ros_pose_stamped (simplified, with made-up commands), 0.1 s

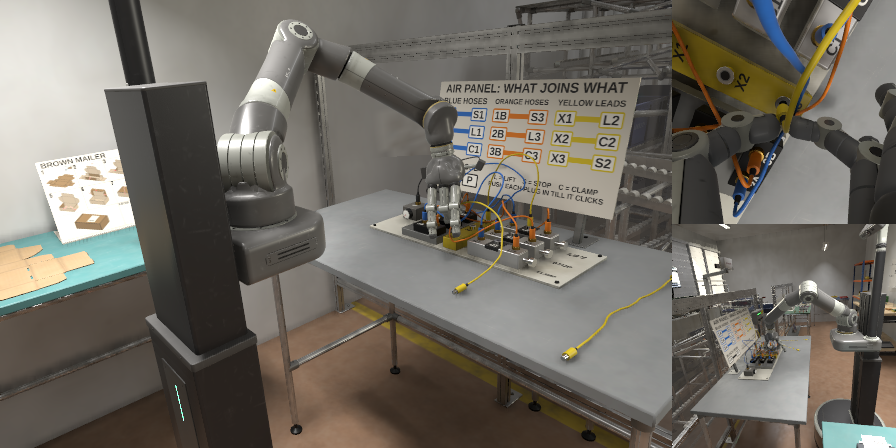R 625 -28 85, 4 -16 -99, -92 -39 2, 6, tips 0 -16 159, 30 95 177, 0 13 161, -30 95 176. Base. Camera -375 -801 521, 58 75 -32, 77 -63 -8
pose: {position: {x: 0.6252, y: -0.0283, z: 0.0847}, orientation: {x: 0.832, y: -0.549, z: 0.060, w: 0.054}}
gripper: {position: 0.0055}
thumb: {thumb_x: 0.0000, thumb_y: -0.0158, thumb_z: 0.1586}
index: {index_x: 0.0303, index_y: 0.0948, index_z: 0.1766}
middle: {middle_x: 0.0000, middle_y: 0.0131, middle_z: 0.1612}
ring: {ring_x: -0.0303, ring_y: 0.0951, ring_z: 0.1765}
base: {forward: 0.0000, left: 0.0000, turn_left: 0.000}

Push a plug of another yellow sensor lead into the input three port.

pose: {position: {x: 0.6249, y: -0.0292, z: 0.0774}, orientation: {x: 0.832, y: -0.549, z: 0.060, w: 0.054}}
gripper: {position: 0.0000}
thumb: {thumb_x: 0.0000, thumb_y: 0.0038, thumb_z: 0.1452}
middle: {middle_x: 0.0000, middle_y: -0.0176, middle_z: 0.1386}
ring: {ring_x: -0.0303, ring_y: 0.0948, ring_z: 0.1766}
